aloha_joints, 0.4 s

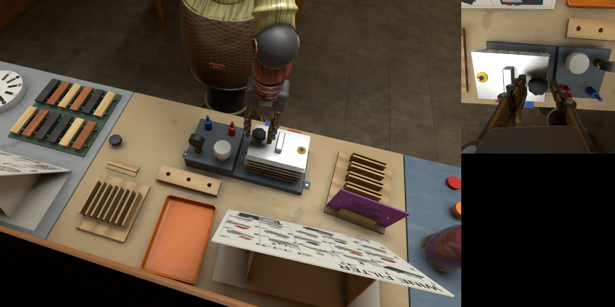R joints -22 19 28 95 0 38 19, 547 214 163, 0 0 -100, 7 -100 0, 46. Torso joints 279. Base. Camera 983 227 785, -49 -10 -87, -23 97 2
[-0.391, 0.335, 0.486, 1.656, -0.001, 0.658, 0.326, 0.35, 0.279, 0.000, 0.000, 0.000]

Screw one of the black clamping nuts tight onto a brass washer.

[-0.392, 0.334, 0.490, 1.651, -0.001, 0.662, -0.650, 0.35, 0.279, 0.000, 0.000, 0.000]
